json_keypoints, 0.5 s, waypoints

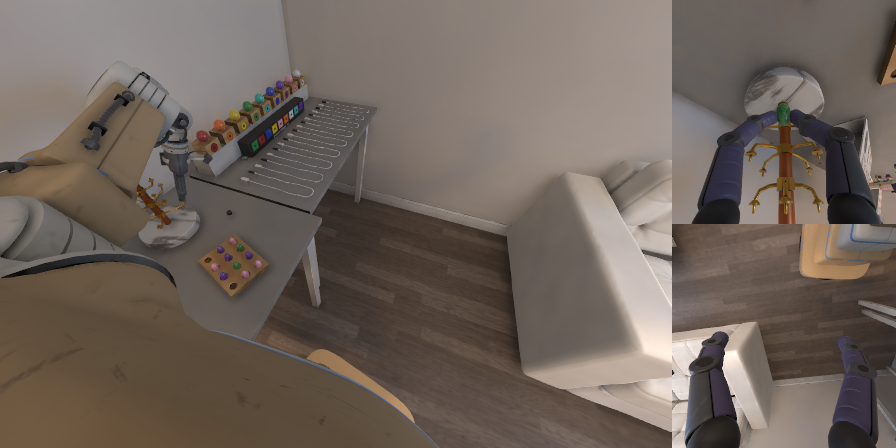R 340 -375 302, 0 0 -100, 0 100 0, 126, tips 0 -74 146, 0 74 147. L 267 717 115, -34 16 -93, -42 -91 0, 11, tips 0 13 146, 0 -14 146. Base. Head 32 50. Camera 87 41 584, 54 34 -77, 53 -85 0
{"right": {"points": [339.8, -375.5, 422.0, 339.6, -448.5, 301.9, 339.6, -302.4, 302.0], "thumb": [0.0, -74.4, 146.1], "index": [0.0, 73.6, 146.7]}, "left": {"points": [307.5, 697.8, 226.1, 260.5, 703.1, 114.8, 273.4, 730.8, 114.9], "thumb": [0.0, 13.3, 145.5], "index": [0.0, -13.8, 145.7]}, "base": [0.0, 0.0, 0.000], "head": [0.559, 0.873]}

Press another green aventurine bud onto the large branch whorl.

{"right": {"points": [339.3, -376.9, 421.7, 339.2, -449.9, 301.7, 339.2, -303.8, 301.8]}, "left": {"points": [306.9, 696.3, 219.5, 262.3, 706.0, 108.1, 270.7, 724.2, 108.1], "thumb": [0.0, -15.9, 127.6], "index": [0.0, 27.2, 117.7]}, "base": [-0.1, 0.1, -0.001], "head": [0.557, 0.873]}
